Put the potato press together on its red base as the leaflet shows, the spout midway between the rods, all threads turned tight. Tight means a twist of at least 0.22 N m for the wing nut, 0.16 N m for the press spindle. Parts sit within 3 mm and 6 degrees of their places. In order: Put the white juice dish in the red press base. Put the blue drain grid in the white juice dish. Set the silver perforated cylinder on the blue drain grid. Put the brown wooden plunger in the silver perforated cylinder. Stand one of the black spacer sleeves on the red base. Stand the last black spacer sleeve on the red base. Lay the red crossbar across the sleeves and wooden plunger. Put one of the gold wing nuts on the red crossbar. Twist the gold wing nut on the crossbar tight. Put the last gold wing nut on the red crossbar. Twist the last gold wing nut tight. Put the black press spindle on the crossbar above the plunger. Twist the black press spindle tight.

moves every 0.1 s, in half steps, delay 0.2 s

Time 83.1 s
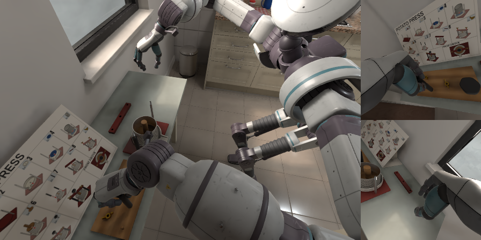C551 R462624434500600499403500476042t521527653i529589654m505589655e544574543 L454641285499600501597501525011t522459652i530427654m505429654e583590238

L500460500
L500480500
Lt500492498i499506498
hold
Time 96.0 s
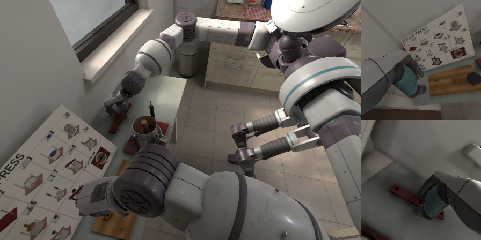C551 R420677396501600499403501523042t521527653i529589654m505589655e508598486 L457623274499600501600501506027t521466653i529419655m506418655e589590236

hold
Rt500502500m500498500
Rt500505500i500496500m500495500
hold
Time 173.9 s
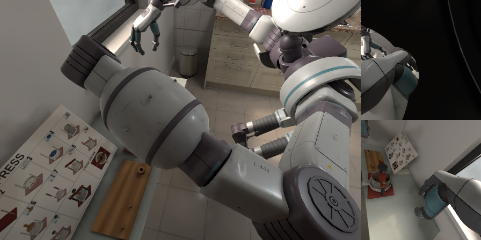C551 R463602434501600499413500450042t521527653i530589654m506589654e544574543 L476604340499600501450501413060t522497653i521387655m509446592e547577260

L510496484
L504500496
hold
hold
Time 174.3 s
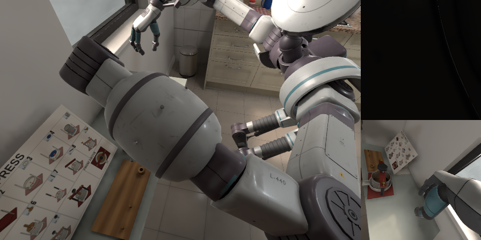C551 R463602434501600499413500450042t521527653i530589654m506589654e544573543 L478603336500600501450501413060t522497653i521387655m509446592e550578258

L500500500
hold
hold
hold
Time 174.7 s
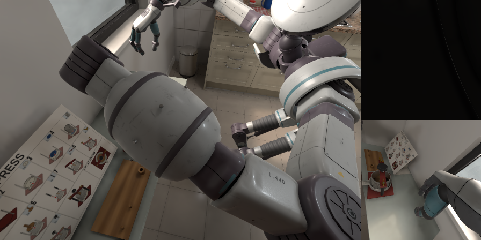C551 R463602434501600499413500450042t521527653i530589654m506589654e544573543 L478603336500600501450501413060t522497653i521387655m509446592e550578258

hold
hold
hold
hold
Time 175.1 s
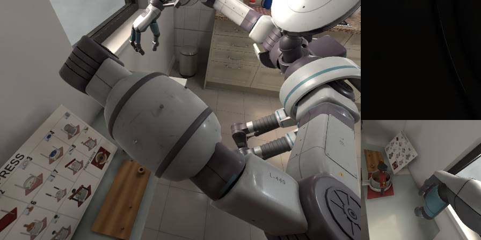C551 R463602434501600499413500450042t521527653i530589654m506589654e544573543 L478603336500600501450501413060t522497653i521387655m509446592e550578258

hold
hold
hold
hold
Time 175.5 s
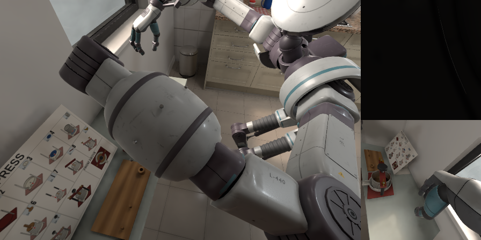C551 R463602434501600499413500450042t521527653i530589654m506589654e544573543 L478603336500600501450501413060t522497653i521387655m509446592e550578258

done
